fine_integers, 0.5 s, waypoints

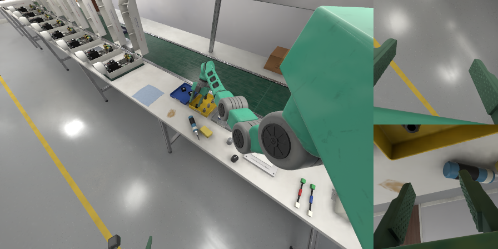R 256 -712 85, 26 46 -85, -87 49 0, 60. L 389 41 114, 12 -38 -92, -98 -17 -6, 104. Base. Camera 211 -71 746, 9 -57 -82, -99 -15 0
25554,-71245,8473,-13316,22740,3798,6012,38890,4097,11448,21883,-18751,5145,10400,0,0,0

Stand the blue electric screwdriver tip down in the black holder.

26164,-66142,7187,-19476,18679,5543,6012,38887,4099,11447,21883,-18750,5146,10400,-7,11,0
